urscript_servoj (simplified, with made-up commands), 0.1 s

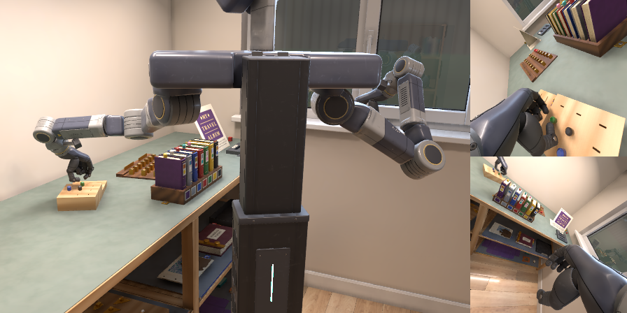R joints 99 63 -42 107 99 -105 -37, 323 -415 290, 14 0 -99, 78 62 11, 50, tips 15 14 124, 21 79 125, 4 79 125, -13 80 122, -27 82 109. L joints 28 70 80 49 -34 -98 -111, 476 543 66, 0 0 -100, -82 57 0, 9, tips 17 -30 106, 18 -64 108, 6 -43 74, -10 -40 66, -22 -39 59. Torso joints 632. Base. Camera -1059 224 590, 95 -14 -28, -14 -99 2
right: servoj([1.7267, 1.0947, -0.7370, 1.8615, 1.7284, -1.8258, -0.6446])
right: rq_move(123)
right: set_thumb([0.015, 0.014, 0.124])
right: set_index([0.021, 0.079, 0.125])
right: set_middle([0.004, 0.079, 0.125])
right: set_ring([-0.013, 0.080, 0.122])
right: set_little([-0.027, 0.082, 0.109])
left: servoj([0.4947, 1.2273, 1.4030, 0.8466, -0.6011, -1.7049, -1.9288])
left: rq_move(231)
left: set_thumb([0.017, -0.030, 0.106])
left: set_index([0.018, -0.064, 0.108])
left: set_middle([0.006, -0.043, 0.074])
left: set_ring([-0.010, -0.040, 0.066])
left: set_little([-0.022, -0.039, 0.059])
set_torso([0.632])
set_base([0.000, 0.000, 0.0000])

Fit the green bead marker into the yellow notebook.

right: rq_move(122)
right: set_index([0.021, 0.080, 0.125])
left: servoj([0.4980, 1.2242, 1.4032, 0.8399, -0.5995, -1.6995, -1.9289])
left: rq_move(230)
left: set_thumb([0.017, -0.029, 0.106])
left: set_index([0.017, -0.064, 0.108])
left: set_middle([0.006, -0.044, 0.074])
left: set_ring([-0.010, -0.040, 0.065])
left: set_little([-0.021, -0.040, 0.059])
